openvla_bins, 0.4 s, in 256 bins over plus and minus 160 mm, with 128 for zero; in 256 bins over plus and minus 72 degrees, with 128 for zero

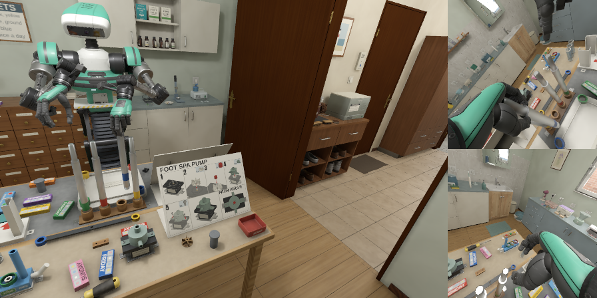R -589 -97 814, 20 96 21, -45 28 -85, 46, tips 15 17 124, 24 77 125, 6 78 125, -10 40 66, -21 39 60. L -440 -72 955, -8 90 43, -6 -43 90, 20, tips 15 -28 124, 24 -64 125, 6 -63 125, -10 -43 56, -22 -42 51. Base. Camera 772, 8 -89 -44

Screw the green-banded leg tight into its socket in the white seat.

141 158 140 146 120 148 121 128 128 128 128 128 128 128 128 128 128 128 128 128 128 128 156 116 163 128 128 128 13 128 128 128 128 128 128 128 128 128 128 128 128 128 128 128 128 128 128
